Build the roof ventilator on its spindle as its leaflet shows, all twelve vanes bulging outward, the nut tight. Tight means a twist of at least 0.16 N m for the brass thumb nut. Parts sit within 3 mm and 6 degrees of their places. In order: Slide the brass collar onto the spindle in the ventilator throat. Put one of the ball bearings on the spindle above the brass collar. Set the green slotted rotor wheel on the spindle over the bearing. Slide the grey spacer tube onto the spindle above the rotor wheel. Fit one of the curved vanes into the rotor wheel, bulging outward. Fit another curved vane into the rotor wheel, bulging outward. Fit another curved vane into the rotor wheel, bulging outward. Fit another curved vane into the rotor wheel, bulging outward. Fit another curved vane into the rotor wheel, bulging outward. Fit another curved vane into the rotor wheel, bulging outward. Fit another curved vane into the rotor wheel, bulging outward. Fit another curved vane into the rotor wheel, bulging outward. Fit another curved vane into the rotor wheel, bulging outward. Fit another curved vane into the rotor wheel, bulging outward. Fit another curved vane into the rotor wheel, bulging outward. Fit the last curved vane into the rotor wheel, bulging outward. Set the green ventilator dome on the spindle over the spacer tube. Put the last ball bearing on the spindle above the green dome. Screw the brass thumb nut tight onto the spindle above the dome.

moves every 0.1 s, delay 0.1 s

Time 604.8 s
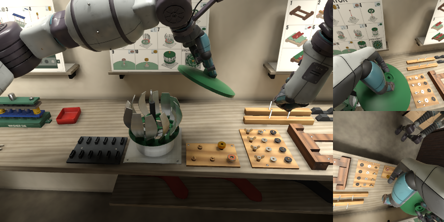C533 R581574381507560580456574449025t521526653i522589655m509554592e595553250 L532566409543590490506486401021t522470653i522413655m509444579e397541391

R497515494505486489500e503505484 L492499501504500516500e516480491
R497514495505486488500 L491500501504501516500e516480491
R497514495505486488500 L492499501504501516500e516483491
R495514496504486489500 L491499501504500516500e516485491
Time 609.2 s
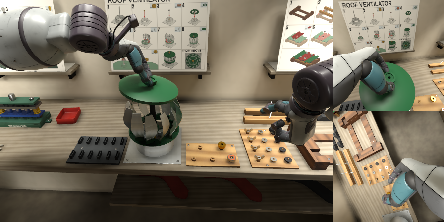C533 R573594377472548583545583467025t521526653i522589655m509554592e597563232 L484573413548587506509502400021t522470653i522413655m509444579e347547389

L498501500501500491500
L497502500501500489500
L498503499501500488500
L498502500501500488500
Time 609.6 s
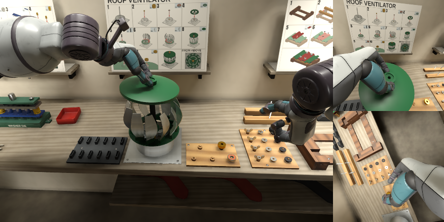C533 R573594377472548583545583467025t521526653i522589655m509554592e597563232 L484573413560580507509502400021t522470653i522413655m509444579e341551388

L498502499500500490500
L498501500500500492500
L499501500500501494500
L500500500500500496500
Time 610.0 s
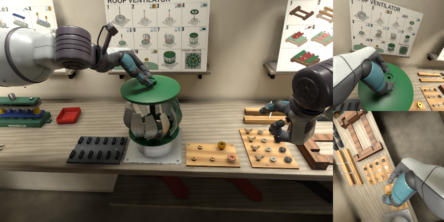C533 R573594377472548583545583467025t521526653i522589655m509554592e597563232 L484574413570571507509501400021t522470653i522413655m509444579e335557386

L500500500
hold
hold
L499500500
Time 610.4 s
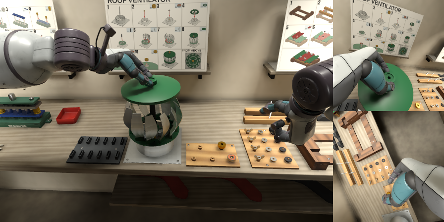C533 R573594377472548583545583467025t521526653i522589655m509554592e597563232 L484574413571570507509501400021t522470653i522413655m509444579e334558386

L499502499
L499503499
L500504499
L500503500
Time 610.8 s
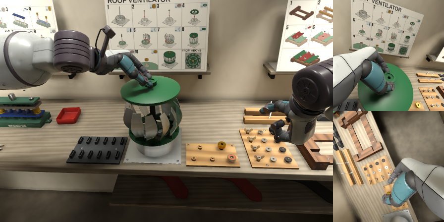C533 R573594377472548583545583467025t521526653i522589655m509554592e597563232 L484575413571570507510501400021t522470653i522413655m509444579e334559386

L500503500
L500503500
L500504500
L500504500
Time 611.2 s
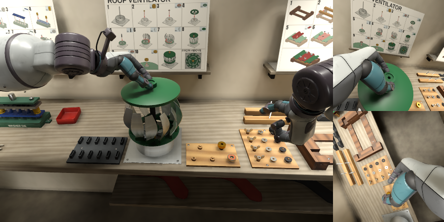C533 R573594377472548583545583467025t521526653i522589655m509554592e597563232 L484576413571570507510501400021t522470653i522413655m509444579e334560386

L500504500
L500505499
L500505499e498498499
Re500500500 L500505500e499499500
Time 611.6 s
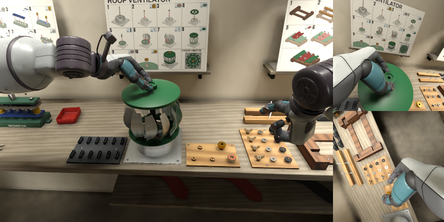C533 R573594377472548583545583467025t521526653i522589655m509554592e597563232 L484578412571570507510501400021t522470653i522413655m509444579e334561386

L500505500
R500502500500500500500 L499508500
L500503500
L500504500
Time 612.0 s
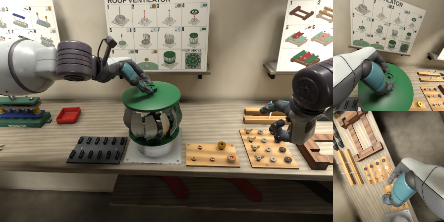C533 R573594377472548583545583467025t521526653i522589655m509554592e597563231 L484580413571570507510501400021t522470653i522413655m509444579e333561386

L500502500
L500500500
hold
hold
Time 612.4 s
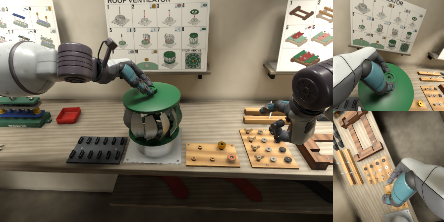C533 R573594377472548583545583467025t521526653i522589655m509554592e597563232 L484582412571570507509501400021t522470653i522413655m509444579e333562386

L500501500
L500503500
L500505500
L500506500
L500506500
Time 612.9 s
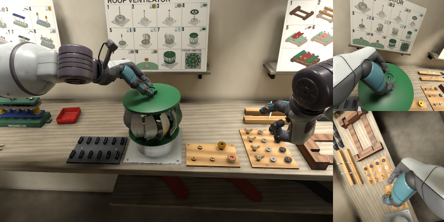C533 R573594377472548583545583467025t521526653i522589655m509554592e597563232 L484583412571570507509501400021t522470653i522413655m509444579e333563386

L499506500
L499505500
L500505500
L500506500
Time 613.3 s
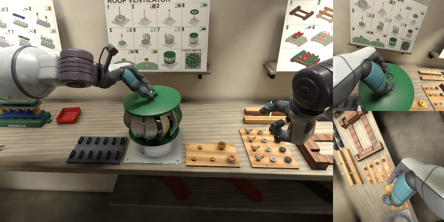C533 R573594377472548583545583467025t521526653i522589655m509554592e597563232 L484585412571570507509501400021t522470653i522413655m509444579e333564386

L500507500
L499505500e499499499
hold
L500501500
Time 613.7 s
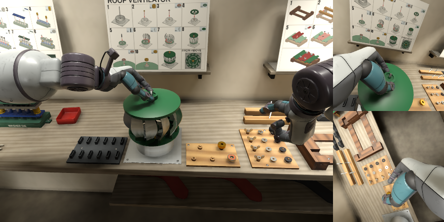C533 R573594377472548583545583467025t521526653i522589655m509554592e597563231 L484588413571570507509501400021t522470653i522413655m509444579e333565386

hold
R500500500
R500501500500499499500t501499500i500501500 L500501500500501500500t501485497i502515497
R499504501500496496500 L500501500500504500500t500496499i501504499
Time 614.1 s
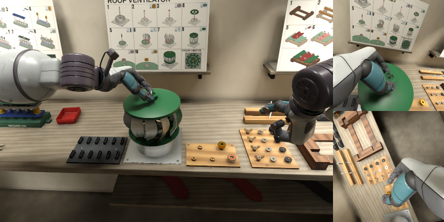C533 R573594377472548583545583467025t521526653i522589655m509554592e597562231 L484588412571570507509501400021t523470653i522413655m509444579e333565386

R497507502501492493500t500499500 L500501501500506500500t500501500i500499500
R495511503501489490500
R494513503501487488500 L499501501500502500500t500501500
R493514504501485488500 Lt499501500i499499500
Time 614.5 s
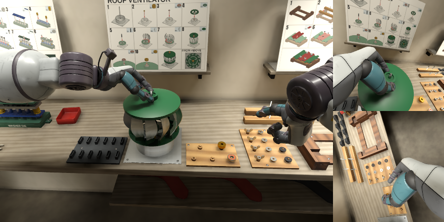C533 R571598378468551580558577474027t521525653i522590655m509554592e597563231 L484588413572570503504501400024t523472654i522411655m509444579e331565385

R493514504501485487500 L498499500t499503500i499497500
R493514504501485487500 L489491500t498508500i499492500m500501505
R493514503501486487500 L476484501t498512500i499490500m500500507
R493513503501486487500 L461480502m500500507e465493480
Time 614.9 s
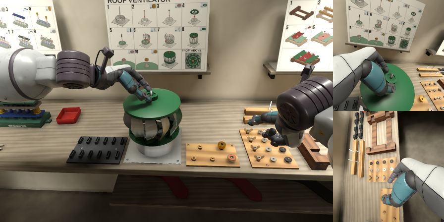C533 R568604379461557572575565489027t521525653i522590655m509554592e597565232 L481586413571570503503501400031t522477654i521406655m509445581e329565384

R492513503501485487500e500503500 L452481501t499504500i500497500m500500507e454493473
R493514503501485487500 L447483501m500501506e453496468
R493512504502485487500 L446483502m500501506e453499465
R493516503501486488500 L445489501e454502462
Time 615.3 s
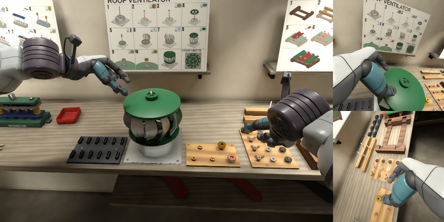C533 R565610380457564564586550508027t521525653i522590655m509554592e597566232 L461578413572570503503501400040t521484654i521401655m509445590e312562374

R493514504501486488500 L444490502
R492513504501485487500 L444495501
R492514503501485487500 L443499501
R492514504502485487500 L444501501500500501500
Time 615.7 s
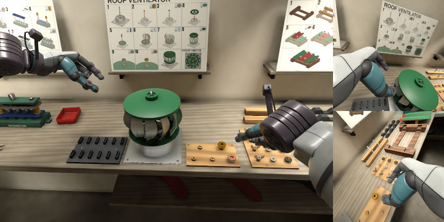C533 R562616381457571555590534528027t521525653i522590655m509554592e597568233 L438575414572570503503501400040t521483654i521401655m509446593e293565357

R492514504502486487500 L447501501
R492514503501486488500 L458502501
R492514503501485488500 L470501501
R493514504501485487500e500500503 L486501501
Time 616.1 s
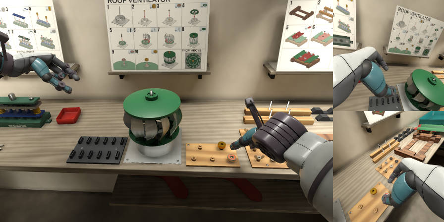C533 R559622382459578547587517547027t521525653i522590655m509554592e597570235 L418576414571570504503502400040t521483654i521401655m509446593e279568339

R493516504501486488500
R492521505501488489500
R493528505501490492500 L500501500
R494528505501494495500
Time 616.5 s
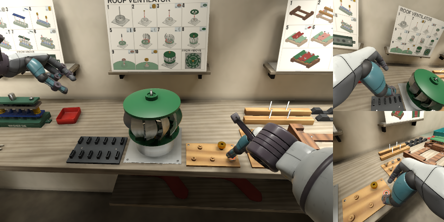C533 R556630384465584541577502563027t521525653i522590655m509554592e597571237 L416576415571570503503501400040t521483654i521401655m509446593e277568336

R497523503
R498514502
hold
hold
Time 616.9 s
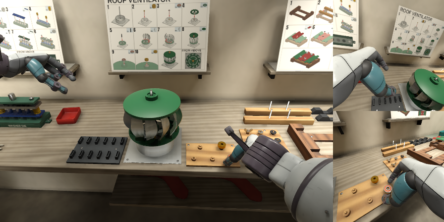C533 R554638385465585540575500566027t521525653i522590655m509554592e597574239 L416576415571570503503501400040t521483654i521401655m509446593e277568336

hold
R500500499
R500501498
hold
R500502499
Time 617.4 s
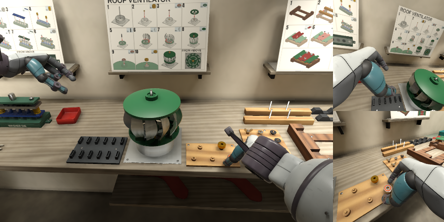C533 R554638384465585540575500566027t521525653i522590655m509554592e597574239 L416576415571570503503501400040t521483654i521401655m509446593e277568336

R500502500
R500502500
R500502500
R500502500
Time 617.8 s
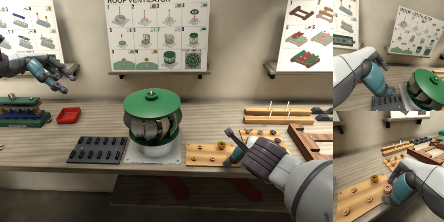C533 R554639384465585540575500566027t521525653i522590655m509554592e597575239 L416576415571570503503501400040t521483654i521401655m509446593e277568336

R500500500
hold
Ri499501500
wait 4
R501500500t500503500i500497500
R501499500t500504500i500495500
Rt500504500
